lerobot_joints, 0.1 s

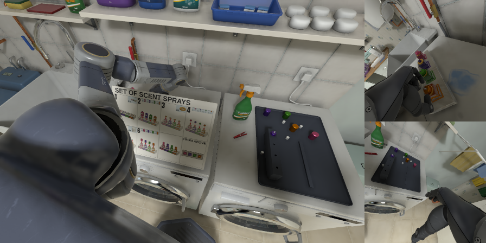R joints 96 49 -58 131 62 -101 11, 344 -342 255, 0 0 -100, 100 0 0, 96, tips 15 -12 123, 21 106 124, 4 106 125, -13 107 122, -28 104 102. L joints 56 87 -118 68 65 -82 126, 481 511 87, 0 0 -100, 24 -97 0, 19, tips 17 -23 106, 17 -70 107, 7 -44 74, -10 -40 66, -21 -39 60. Torso joints 671. Base. Head 39 52. Camera 92 48 676, 48 39 -79, 63 -78 0
{"right_j1.pos": 95.6, "right_j2.pos": 49.3, "right_j3.pos": -57.9, "right_j4.pos": 131.5, "right_j5.pos": 61.7, "right_j6.pos": -101.0, "right_j7.pos": 10.6, "right_grip.pos": 100, "right_thumb_x.pos": 15.0, "right_thumb_y.pos": -12.1, "right_thumb_z.pos": 123.1, "right_index_x.pos": 21.1, "right_index_y.pos": 105.7, "right_index_z.pos": 124.2, "right_middle_x.pos": 4.0, "right_middle_y.pos": 106.3, "right_middle_z.pos": 125.3, "right_ring_x.pos": -12.5, "right_ring_y.pos": 106.7, "right_ring_z.pos": 121.6, "right_little_x.pos": -28.1, "right_little_y.pos": 104.4, "right_little_z.pos": 102.2, "left_j1.pos": 55.6, "left_j2.pos": 87.0, "left_j3.pos": -118.4, "left_j4.pos": 68.0, "left_j5.pos": 64.8, "left_j6.pos": -81.9, "left_j7.pos": 125.6, "left_grip.pos": 19, "left_thumb_x.pos": 17.1, "left_thumb_y.pos": -23.3, "left_thumb_z.pos": 106.4, "left_index_x.pos": 16.8, "left_index_y.pos": -70.5, "left_index_z.pos": 107.4, "left_middle_x.pos": 6.5, "left_middle_y.pos": -43.5, "left_middle_z.pos": 74.5, "left_ring_x.pos": -9.7, "left_ring_y.pos": -40.3, "left_ring_z.pos": 65.9, "left_little_x.pos": -21.3, "left_little_y.pos": -39.2, "left_little_z.pos": 59.7, "t1.pos": 671.4, "forward.pos": 0.0, "left.pos": 0.0, "turn_left.pos": 0.0, "pan.pos": 39.0, "tilt.pos": 51.9}

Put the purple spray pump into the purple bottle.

{"right_j1.pos": 95.7, "right_j2.pos": 49.3, "right_j3.pos": -57.9, "right_j4.pos": 131.5, "right_j5.pos": 61.7, "right_j6.pos": -101.0, "right_j7.pos": 10.5, "right_grip.pos": 100, "right_thumb_x.pos": 14.9, "right_thumb_y.pos": -12.0, "right_thumb_z.pos": 123.1, "right_index_x.pos": 21.1, "right_index_y.pos": 105.6, "right_index_z.pos": 124.3, "right_middle_x.pos": 3.9, "right_middle_y.pos": 106.3, "right_middle_z.pos": 125.3, "right_ring_x.pos": -12.6, "right_ring_y.pos": 106.7, "right_ring_z.pos": 121.6, "right_little_x.pos": -28.2, "right_little_y.pos": 104.3, "right_little_z.pos": 102.2, "left_j1.pos": 56.3, "left_j2.pos": 89.9, "left_j3.pos": -116.4, "left_j4.pos": 71.5, "left_j5.pos": 65.2, "left_j6.pos": -83.9, "left_j7.pos": 124.8, "left_grip.pos": 19, "left_thumb_x.pos": 17.1, "left_thumb_y.pos": -23.3, "left_thumb_z.pos": 106.4, "left_index_x.pos": 16.7, "left_index_y.pos": -70.4, "left_index_z.pos": 107.4, "left_middle_x.pos": 6.5, "left_middle_y.pos": -43.5, "left_middle_z.pos": 74.6, "left_ring_x.pos": -9.7, "left_ring_y.pos": -40.2, "left_ring_z.pos": 65.1, "left_little_x.pos": -21.1, "left_little_y.pos": -39.2, "left_little_z.pos": 59.8, "t1.pos": 671.4, "forward.pos": 0.0, "left.pos": 0.1, "turn_left.pos": 0.0, "pan.pos": 39.0, "tilt.pos": 51.9}
